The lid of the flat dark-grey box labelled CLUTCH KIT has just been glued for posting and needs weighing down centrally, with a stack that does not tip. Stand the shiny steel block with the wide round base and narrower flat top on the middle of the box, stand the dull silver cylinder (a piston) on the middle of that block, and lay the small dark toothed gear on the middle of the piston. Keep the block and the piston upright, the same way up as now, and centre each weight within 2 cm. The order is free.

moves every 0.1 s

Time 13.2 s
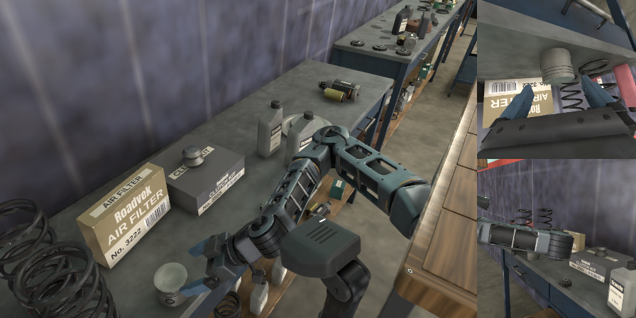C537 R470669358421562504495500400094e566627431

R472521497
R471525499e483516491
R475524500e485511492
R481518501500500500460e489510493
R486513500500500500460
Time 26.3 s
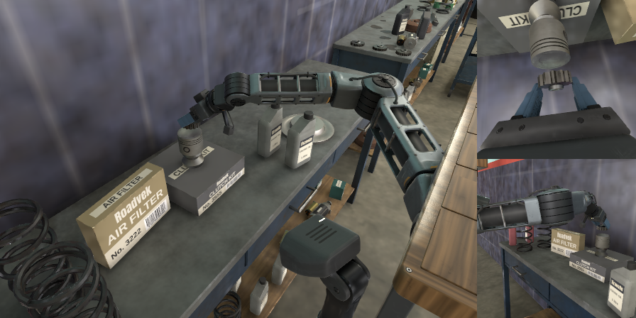C537 R460626467433562541448500415058e590590435

R492502505501501500500
R498500501
hold
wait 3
R502498499
R502498500
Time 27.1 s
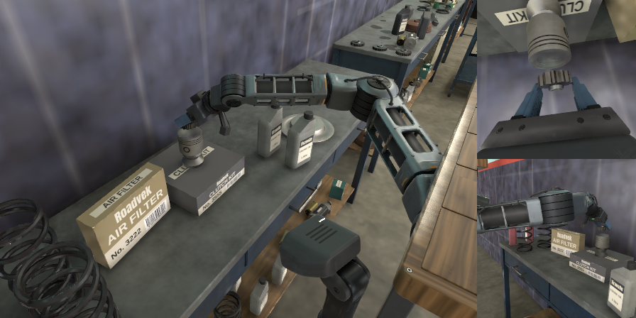C537 R459627468433562542447501415058e587591435

hold
hold
hold
R501505499
R501512499
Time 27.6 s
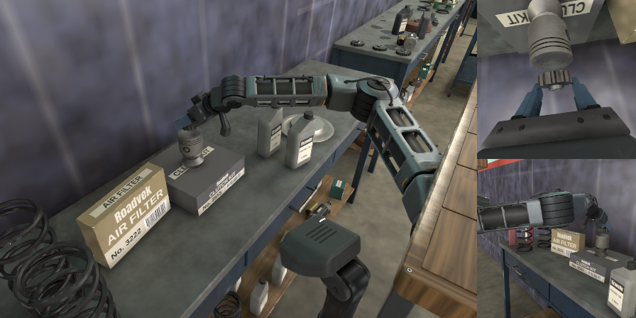C537 R459629468433562542447501415058e587592435

R501513499
R501509499
R501507499
R501505499
R501502499
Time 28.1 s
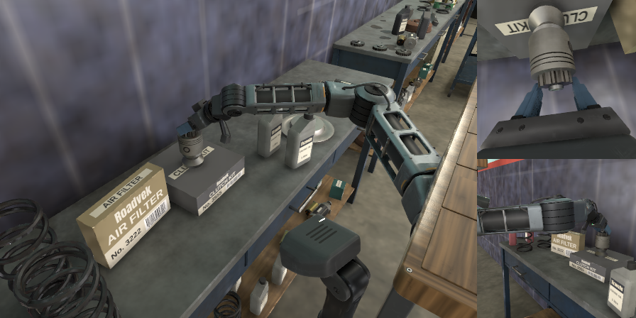C537 R459634468433561542447500415058e588597435

hold
hold
R501500499500500500524
hold
hold
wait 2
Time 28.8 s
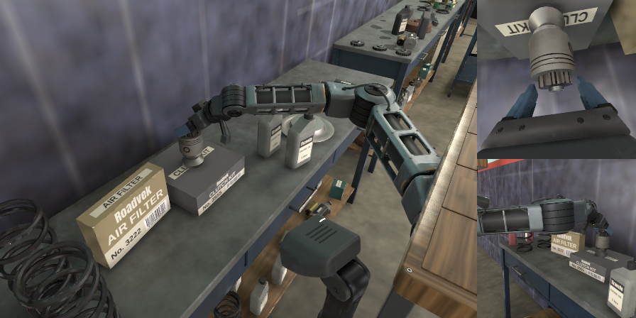C537 R459635468433562542447500415082e588597435

hold
R504494497500500500512e504493499
R510487493
R518478488
R525471483
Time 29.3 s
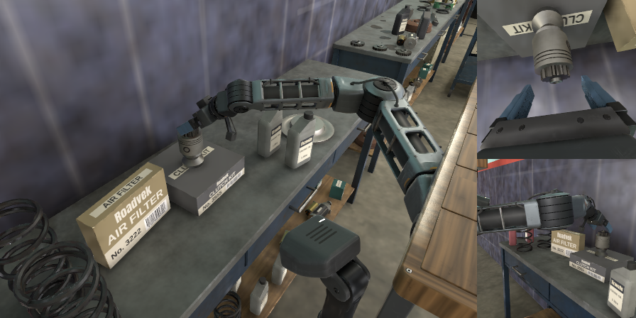C537 R465629465433562542447500415094e592593435

R531468479e530479496
R533470476e532478494
R530476477e529480493
R523484482
R514488489
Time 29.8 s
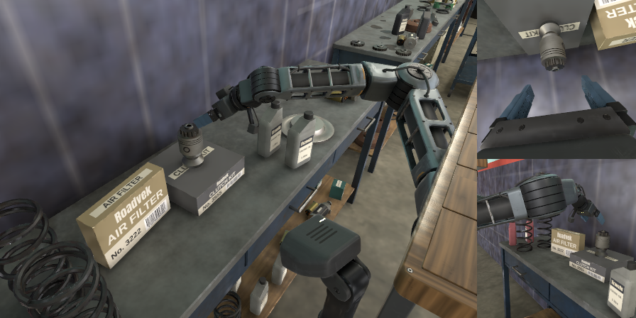C537 R479617455433561542447500415094e607583432

R506494495
hold
hold
hold
hold
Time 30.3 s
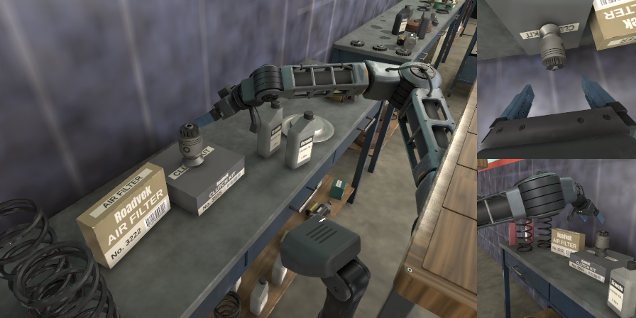C537 R480616454433562542447500415094e608582432

hold
hold
hold
hold
hold
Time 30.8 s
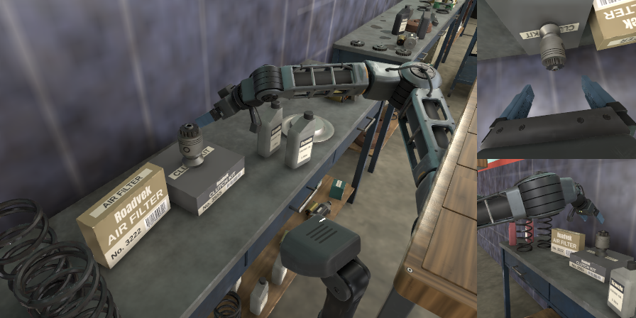C537 R480616454433562542447500415094e608582432

done
